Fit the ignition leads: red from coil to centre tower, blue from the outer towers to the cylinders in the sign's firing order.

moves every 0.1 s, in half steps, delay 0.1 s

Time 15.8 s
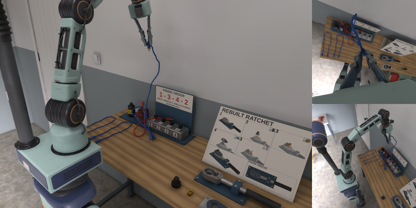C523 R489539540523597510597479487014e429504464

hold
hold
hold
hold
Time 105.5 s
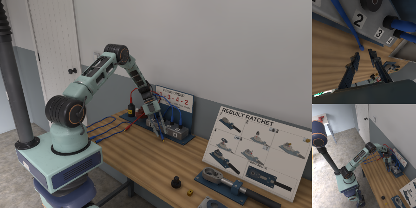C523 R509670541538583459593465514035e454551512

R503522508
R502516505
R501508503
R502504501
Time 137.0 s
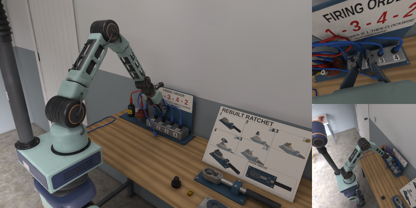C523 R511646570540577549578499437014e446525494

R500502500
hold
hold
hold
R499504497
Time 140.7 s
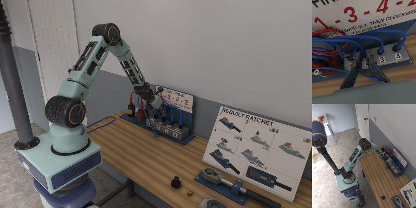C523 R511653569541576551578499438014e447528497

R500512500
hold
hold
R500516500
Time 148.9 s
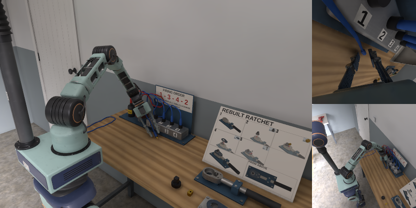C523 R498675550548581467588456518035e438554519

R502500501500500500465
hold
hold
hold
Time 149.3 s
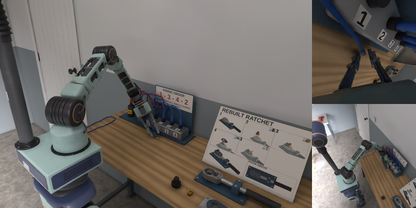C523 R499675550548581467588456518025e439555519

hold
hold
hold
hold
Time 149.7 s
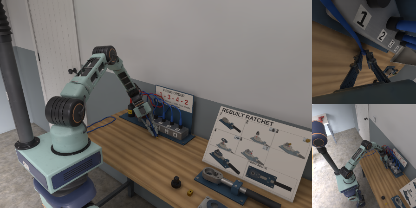C523 R499675550548581467588456518014e439555519

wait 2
R500494500
R500486500
R500472500
R499456502
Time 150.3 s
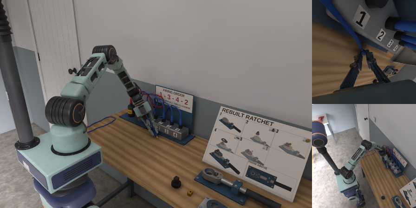C523 R499673550548581467588456518014e438553518

R498440504505500503500
R494432504513502506500
R488430507521504508500
R479428517530504512500
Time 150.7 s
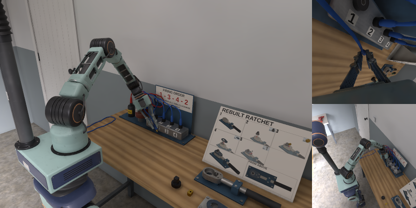C523 R498661551546584471589457516014e438543513

R470432526535506514500
R469436534539508516500
R464436547542510518500
R460436556542510518500
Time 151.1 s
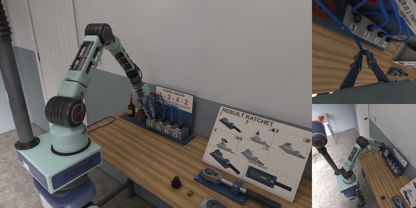C523 R492646556537593493593463501014e438527499

R461442564541510517500
R461448568541510517500
R463456573542512515500
R466468572542512515500
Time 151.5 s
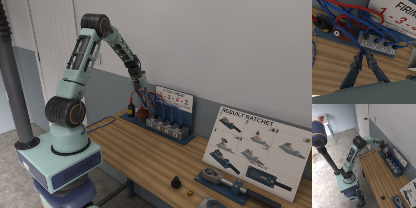C523 R484633570526594520596478484014e439518488

R474490565540512514500
R480510557536512513500
R489532543529512509500
R495542529522508506500
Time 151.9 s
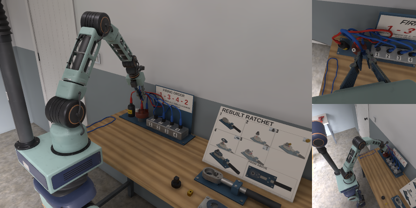C523 R478630584520587545595494470014e440517486

R499546517514504504500
R502542510
R500532504
R498520504
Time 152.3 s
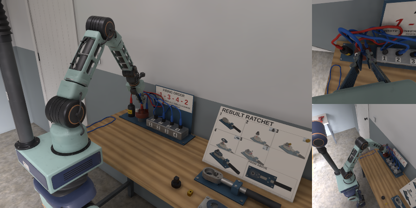C523 R478640588519582554594501466014e443522491

R499508502
hold
hold
hold
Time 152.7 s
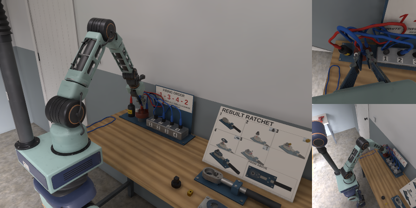C523 R478642589519582554594501466014e444523493

R499506497
R497514496
R497520496503500499500
R499522497
R501520498
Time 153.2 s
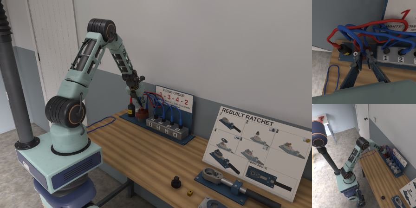C523 R477645588519582554594501466014e444524494

R500518500
R499516502
R499514502
R498510499
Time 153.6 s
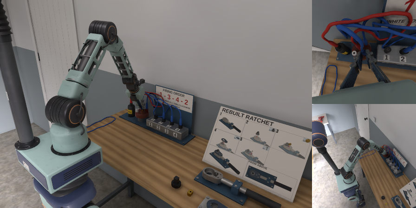C523 R477649588519581555594501466014e444526496

R500510500
R500510500
hold
hold
R500514500
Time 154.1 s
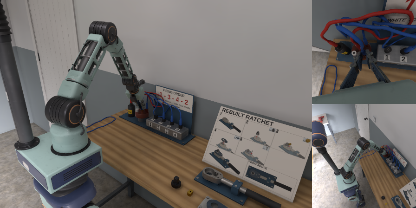C523 R477649588519581555594501466014e444526496

R500518500
R500524500
R498526499
R500534500
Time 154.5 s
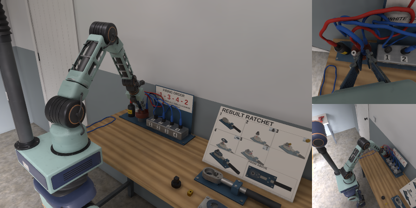C523 R477651588520581556594501466014e444527497

R500540500
R499544497
R499550497
R498546499
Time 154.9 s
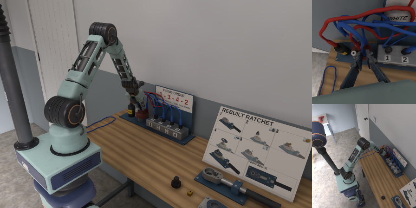C523 R477652588520579558594501466014e444528498

hold
hold
R499532497
R499526497
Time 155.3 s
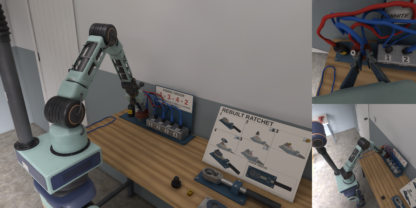C523 R477653588521579558594500466014e444529499

R498516499
R500506500
R500498500
R500494500
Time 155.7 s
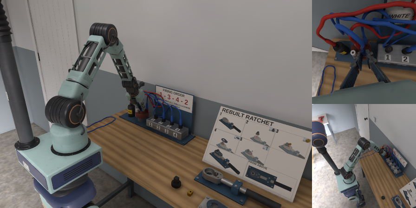C523 R477653588520581555594500466014e444528498

R500492500
hold
hold
R500496500502500501510
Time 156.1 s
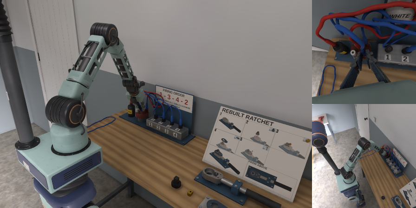C523 R477653588519582554594500466014e445528498

R500500500
hold
hold
hold
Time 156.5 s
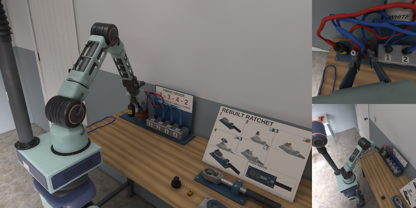C523 R477652589519581555594501466024e445528498

R499502497
R498496495
R497488492
R495476487
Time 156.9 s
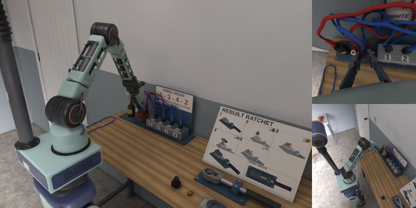C523 R477652588519581555594501466024e445528497

R495466482
R493458481
R494454480498500499503
R495442482
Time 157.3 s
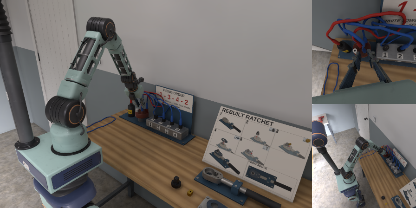C523 R476644584519581555594501466024e443522492

R494432484500500500503
R495426487
R497428488
R497446492
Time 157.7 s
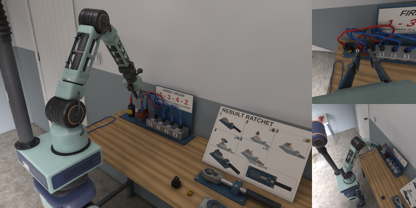C523 R475629580519581555594501466029e440514482

R500464496
R498484499
hold
hold
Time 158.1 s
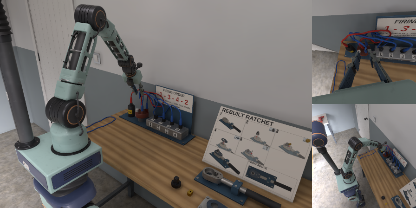C523 R474622579519581555594501466029e438511476

hold
R491506496496500503500
R480510491490502506500
R463516485481504513500
R444524478472504518500
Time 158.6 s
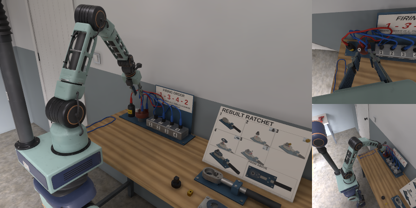C523 R472623578517584552594502465029e438511476

R425530471466506521500
R413530468462508524503
R405528467459508525503
R401526467458508524505
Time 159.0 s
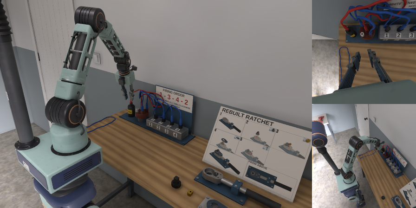C523 R456629573505596529591508460029e436513482

R398524468458508524500
R393522469458508524505
R393520469458508522500
R393520469457508522505
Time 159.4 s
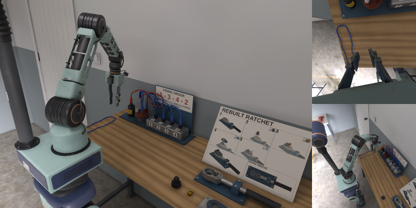C523 R434634565488599498587510451039e434520492

R394522472456508523500
R396526473456506523503
R406530474457506522500
R414536475457506522500
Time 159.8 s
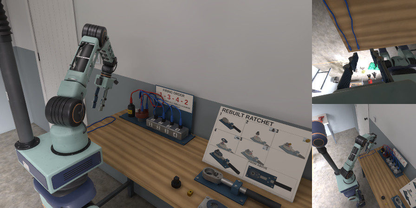C523 R410639559471590467582506444048e432532506

R432546479462506520500
R449554481469504519500
R467558485478502514500
R481554489487502509503
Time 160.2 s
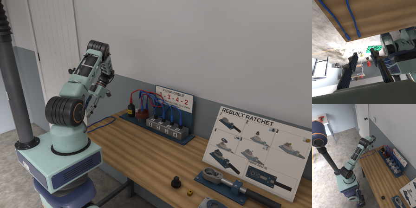C523 R394649554457571444580501440048e431552519

R490540493494502504500
R497526496
R499512497
hold
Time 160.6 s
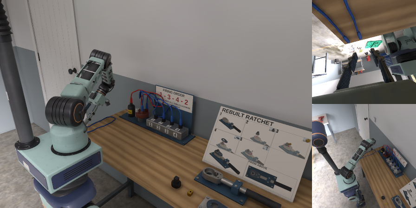C523 R392658553454566440579500439051e431562523

hold
hold
hold
hold
R500508500500500500496
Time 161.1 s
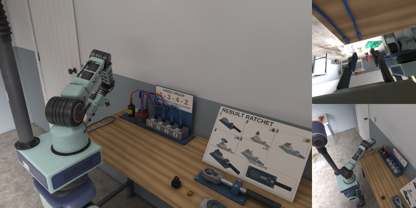C523 R392658552454566441579500439051e432561523

R498520499499500502489
R496538500
R494550499497500501495
R493554497
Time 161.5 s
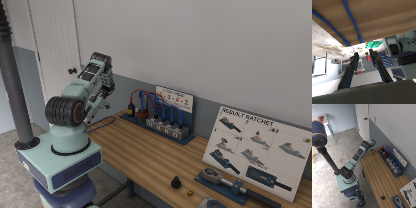C523 R391664552454565440579500439038e431565524

R495548497
R498540499
R500532500
R500524500
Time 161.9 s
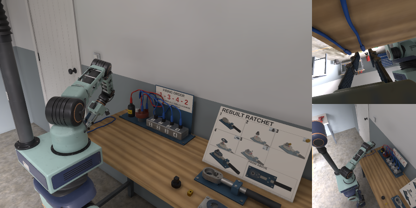C523 R390674552454564439579500439034e430573527

R500518500
R500510500
hold
hold
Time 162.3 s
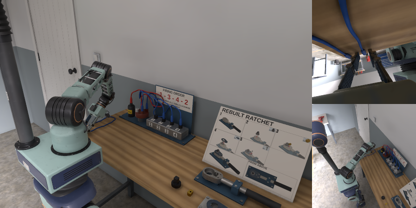C523 R390677552454565439579500439034e430577527

R500500500500500500466
hold
hold
hold
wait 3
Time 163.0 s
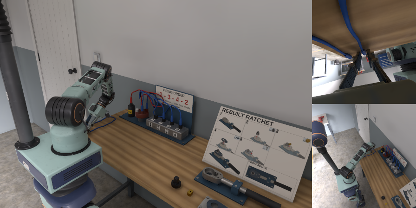C523 R390677552454565439579500439016e430577527

hold
hold
hold
hold
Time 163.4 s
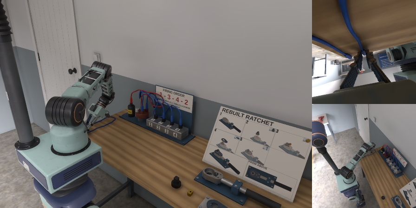C523 R390677552454565439579500439014e430577527

hold
R500494500
R500486500
R502470501
R504454502
R515442505506498496500
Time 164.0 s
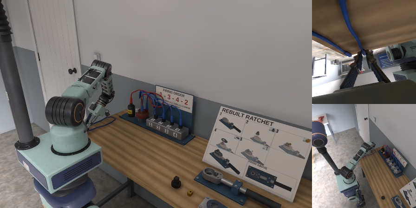C523 R390674552454565440579500439014e431574527

R530436512511498492500
R551438519520500485500
R569446528527500480500
R584450533532498475500
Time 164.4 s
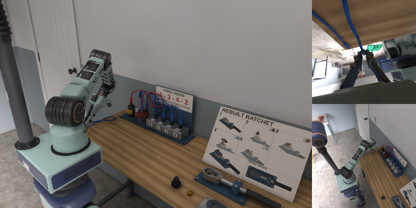C523 R397661555458573446579500439014e432558522

R594454535535498472500
R596458532536498475500
R600460532537498473500
R601462530535500472500e508434446
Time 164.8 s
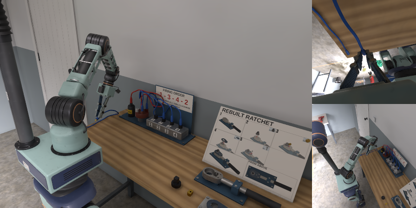C523 R417650562474591467580501440014e433539511

R599462529534500474500e507442448
R600462527534498474500
R603462526534498474500
R603464524534498474500
